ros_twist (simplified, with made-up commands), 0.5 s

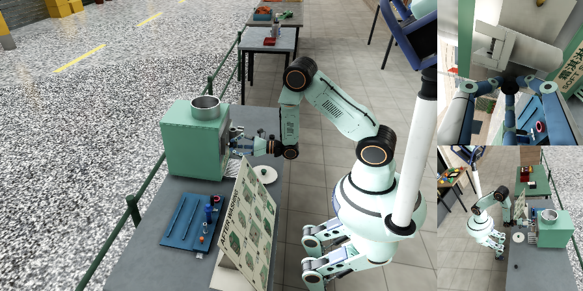R 510 -86 949, 100 5 -3, -4 20 -98, 26, tips 0 -21 146, 18 10 146, -18 10 146. Base. Camera 302 924 1714, 21 -78 -59, -97 -24 -4

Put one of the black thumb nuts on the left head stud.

twist: {linear: {x: -0.014, y: 0.002, z: 0.000}, angular: {x: 0.00, y: 0.00, z: 0.00}}
gripper: {position: 0.011}
thumb: {thumb_x: 0.000, thumb_y: 0.000, thumb_z: 0.000}
index: {index_x: 0.000, index_y: 0.000, index_z: 0.000}
middle: {middle_x: 0.000, middle_y: 0.000, middle_z: 0.000}
cmd_vel: {linear: {x: 0.000, y: 0.000}, angular: {z: 0.000}}
